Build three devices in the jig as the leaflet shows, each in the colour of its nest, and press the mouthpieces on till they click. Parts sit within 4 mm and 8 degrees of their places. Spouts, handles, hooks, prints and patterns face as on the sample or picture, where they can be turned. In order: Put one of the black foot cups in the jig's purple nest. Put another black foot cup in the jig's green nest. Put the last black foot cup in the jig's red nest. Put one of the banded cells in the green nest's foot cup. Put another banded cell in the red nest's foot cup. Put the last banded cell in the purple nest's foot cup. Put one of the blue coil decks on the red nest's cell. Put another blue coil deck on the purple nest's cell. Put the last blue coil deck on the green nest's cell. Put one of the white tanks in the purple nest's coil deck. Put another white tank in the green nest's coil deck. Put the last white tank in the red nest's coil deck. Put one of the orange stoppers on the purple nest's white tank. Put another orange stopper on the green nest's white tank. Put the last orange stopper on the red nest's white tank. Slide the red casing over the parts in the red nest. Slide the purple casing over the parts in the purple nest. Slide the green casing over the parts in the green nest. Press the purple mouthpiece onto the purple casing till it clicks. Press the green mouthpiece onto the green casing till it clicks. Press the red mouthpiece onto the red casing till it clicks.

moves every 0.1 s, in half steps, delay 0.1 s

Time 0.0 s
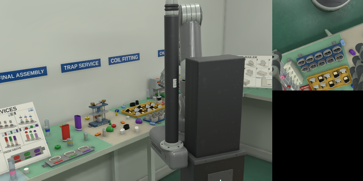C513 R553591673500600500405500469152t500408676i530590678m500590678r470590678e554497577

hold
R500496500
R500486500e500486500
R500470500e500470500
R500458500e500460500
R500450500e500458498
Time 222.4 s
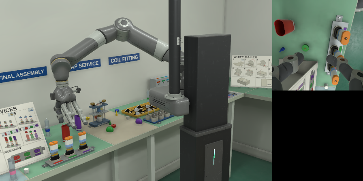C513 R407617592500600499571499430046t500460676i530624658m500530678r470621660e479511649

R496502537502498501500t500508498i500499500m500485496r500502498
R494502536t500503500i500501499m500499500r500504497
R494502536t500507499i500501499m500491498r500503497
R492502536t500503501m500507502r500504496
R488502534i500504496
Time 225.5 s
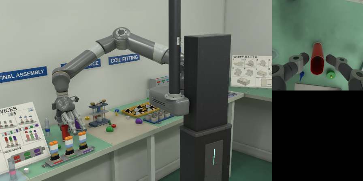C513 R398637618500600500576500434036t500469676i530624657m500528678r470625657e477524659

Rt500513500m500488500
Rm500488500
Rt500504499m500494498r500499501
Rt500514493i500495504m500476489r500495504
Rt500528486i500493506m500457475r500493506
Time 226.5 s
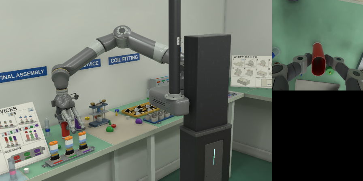C513 R398630616500600500575500434018t500479674i530612667m500521677r470612667e478521658

R499442424501504498500i500492505r500492505
R499444413499504497500i500492505r500492505
R498448410498504499500i500492505m500447465r500492504
R500450409498504499500i500493504r500492504
R499452407500504500500i500496502r500493504
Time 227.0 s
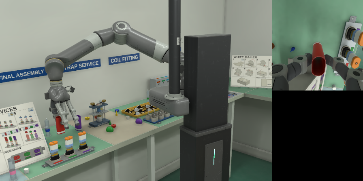C513 R398615593501600499572499431018t500479674i530600674m500521677r470599674e475515645

R499454407500504500500e486496445
R499458407498504499500
R499462407498504499500i500498500
R499472402498504499500
R499486407498504499500i500497501
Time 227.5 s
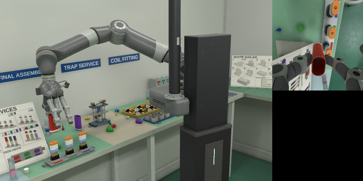C513 R397604566501600498570498428018t500479674i530597675m500521677r470595676e472514628

R499512433
R500530463500502500500
R499526487
hold
hold
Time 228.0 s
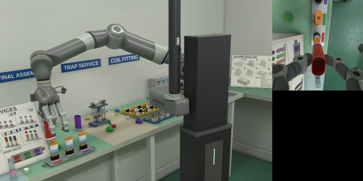C513 R397609556502600498568497427018t500479674i530595676m500521677r470595676e469519620

hold
R504502506498500499500
R509506510
R510506513498500499500
R509506510
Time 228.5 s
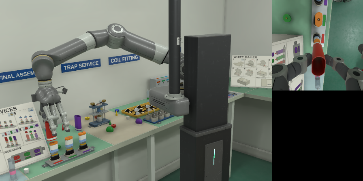C513 R398610558502600497568496427018t500479674i530595676m500521677r470595676e470518623

R506508507
R501508503
R500508500
R500510500
R500510500
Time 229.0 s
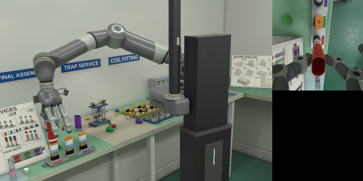C513 R399612559503600497568496427018t500479674i530595676m500521677r470595676e469519624

R500510500
R500514500
R502518501
R502512501e495512507
Re496510505
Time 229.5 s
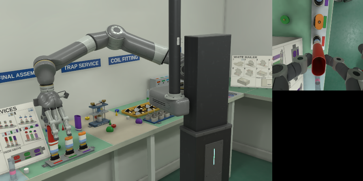C513 R399615559502600497568496427018t500479674i530595676m500521677r470595676e469520624

hold
hold
R500520500
R500538500
R500552500
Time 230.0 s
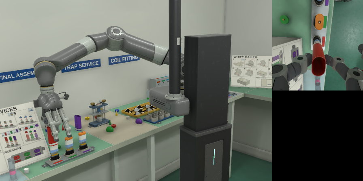C513 R399617559502600497568496427018t500479674i530595676m500521677r470595676e468521624

R501556498
R502550501
R500544500
R500534500
R501526498
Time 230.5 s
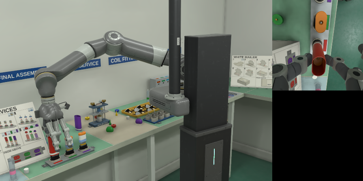C513 R399629559503600497568496427018t500479674i530595676m500521677r470595676e466528624

R501522498
R502520501
R502518501
R500518500
R500518500
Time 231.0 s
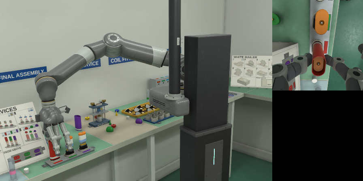C513 R399633558502600497568496427018t500479674i530595676m500521677r470595676e465530623

R502516501t500533483
R501518503
R502516501
R502512501t500534482m500447466
R502508501
R502506501
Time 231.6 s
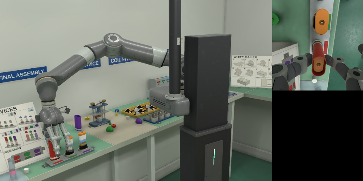C513 R399633558502600497568496427018t500479674i530595676m500521677r470595676e465530623

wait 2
Rt500518493m500470487
Rt500499500m500499500
Rt500498500m500501500
Rt500498500m500502500
Rt500497500m500502500
R500500500t500492500i500508496m500507500r500508496
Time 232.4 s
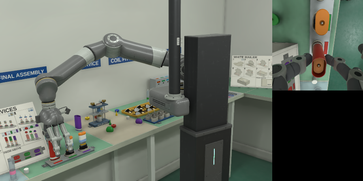C513 R399634558503600497568496427025t500476674i530595676m500524678r470595676e465530623

Rt500489501i500519490m500509500r500517491
Rt500492501i500520488m500506500r500517490
Ri500516489r500516490
Ri500510492r500511491
Ri500510492r500511491
